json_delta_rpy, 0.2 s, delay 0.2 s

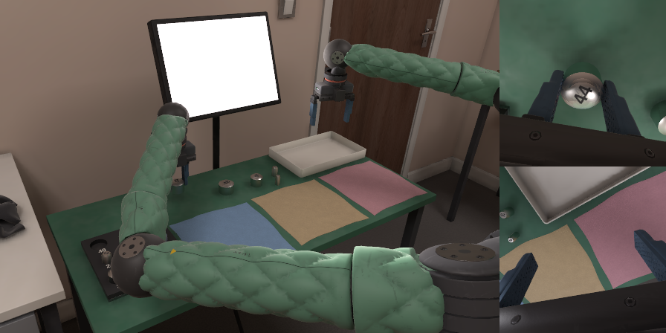R 893 30 202, 0 0 -100, 0 -100 0, 110. L 874 530 54, 0 0 -100, 26 -96 0, 43. Base. Camera -249 696 727, 83 -29 -48, -31 -95 4

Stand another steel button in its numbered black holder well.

{"left": {"position": {"x": -31.1, "y": 5.9, "z": 8.1}, "grip": 0.30}}
